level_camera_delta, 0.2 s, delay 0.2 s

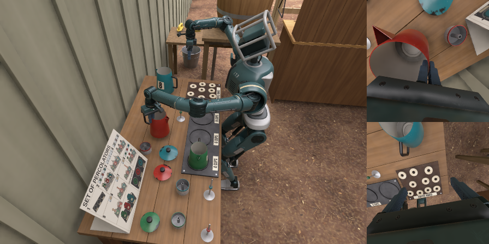R 50 806 1473, 0 100 0, 12 0 99, 110. L -197 965 942, -8 99 -6, -81 -10 -58, 4. Base. Camera 1103, 0 72 69, 100 0 0

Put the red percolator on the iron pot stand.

R501500500 L531462508501519499496 B500500500
